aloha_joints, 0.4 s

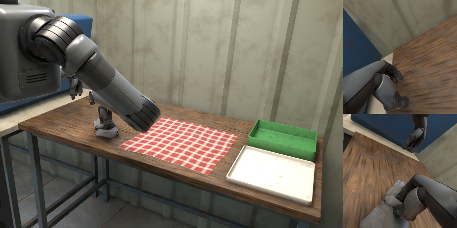R joints 33 36 -71 111 34 -50 14, 423 64 23, 0 0 -100, 40 92 0, 7, tips 15 26 124, 24 50 125, 6 50 125, -13 48 121. L joints -13 16 -11 126 -14 -87 48, 445 315 93, -2 -1 -100, -80 -59 2, 46, tips 17 -15 123, 26 -78 124, 6 -78 124, -15 -78 121. Torso joints 703. Base. Camera -338 -950 587, 71 59 -37, 66 -75 6
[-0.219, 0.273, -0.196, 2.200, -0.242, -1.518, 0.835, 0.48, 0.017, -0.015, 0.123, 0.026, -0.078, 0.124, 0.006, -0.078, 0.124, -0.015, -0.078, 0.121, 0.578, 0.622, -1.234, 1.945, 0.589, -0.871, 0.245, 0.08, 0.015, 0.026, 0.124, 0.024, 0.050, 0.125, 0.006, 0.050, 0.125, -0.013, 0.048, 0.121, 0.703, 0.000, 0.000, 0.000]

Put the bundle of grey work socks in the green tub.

[-0.220, 0.273, -0.196, 2.201, -0.243, -1.519, 0.835, 0.48, 0.017, -0.015, 0.123, 0.026, -0.078, 0.124, 0.006, -0.078, 0.124, -0.015, -0.078, 0.121, 0.594, 0.642, -1.215, 1.998, 0.610, -0.915, 0.260, 0.00, 0.020, 0.063, 0.110, 0.022, 0.030, 0.115, 0.006, 0.039, 0.119, -0.013, 0.048, 0.121, 0.703, 0.000, 0.000, 0.000]
